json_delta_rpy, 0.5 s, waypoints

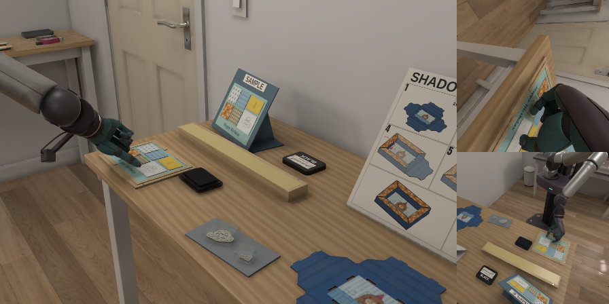R 462 366 27, 73 -12 -67, -7 96 -26, 23, tips 15 20 124, 15 71 125, 6 44 74, -10 40 66, -21 39 59. Base. Camera 421 -691 533, 22 88 -43, 97 -26 -2

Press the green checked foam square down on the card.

{"arm": {"position": {"x": -20.6, "y": 11.8, "z": 75.3}, "rotation": {"roll": -0.3, "pitch": 0.2, "yaw": 0.1}, "grip": 0.41, "thumb": {"thumb_x": 0.0, "thumb_y": -10.7, "thumb_z": -0.3}, "index": {"index_x": -0.3, "index_y": 12.8, "index_z": 0.4}, "middle": {"middle_x": -0.1, "middle_y": 0.0, "middle_z": 0.4}, "ring": {"ring_x": -0.1, "ring_y": 0.1, "ring_z": -0.7}, "little": {"little_x": 0.2, "little_y": 0.0, "little_z": 0.0}}, "base": {"forward": 0.0, "left": -0.1, "turn_left": 0.0}}
